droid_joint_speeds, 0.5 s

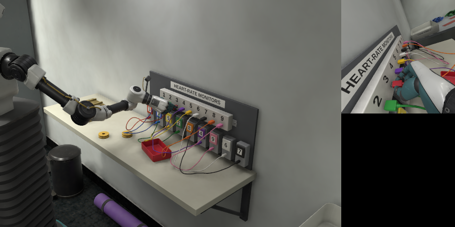R joints 15 45 66 -22 -56 152, 470 -734 1060, 76 -46 -45, -53 -85 -3, 3, tips 10 35 122, 15 61 126, 7 45 62, -10 44 55, -22 42 51. Torso joints 445. Base. Camera -1238 -1391 1829, 85 34 -41, 37 -93 1

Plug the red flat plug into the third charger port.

[0.01, 0.00, 0.02, 0.01, -0.02, -0.02, 1.00, 0.000, 0.000, 0.000, 0.000, 0.000, 0.000, 0.000, 0.000, 0.000, 0.000, 0.000, 0.000, 0.000, 0.000, 0.000, 0.000, 0.000, 0.000, 0.000]
